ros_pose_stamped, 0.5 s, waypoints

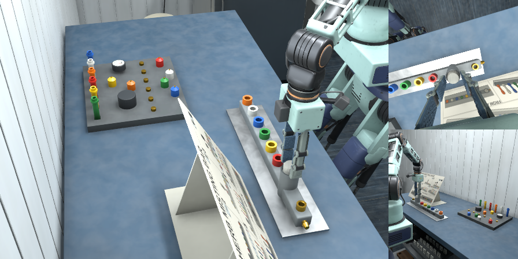R 437 451 109, 0 1 -100, 0 100 1, 44. Base. Camera 804 1185 834, -15 -77 -62, -98 20 -1
pose: {position: {x: 0.4371, y: 0.4510, z: 0.1092}, orientation: {x: -0.001, y: 1.000, z: 0.005, w: 0.002}}
gripper: {position: 0.0440}
base: {forward: 0.0000, left: 0.0000, turn_left: 0.000}

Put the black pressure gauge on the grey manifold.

pose: {position: {x: 0.4544, y: 0.4185, z: 0.1379}, orientation: {x: -0.002, y: 1.000, z: 0.005, w: 0.009}}
base: {forward: -0.0002, left: 0.0000, turn_left: 0.000}
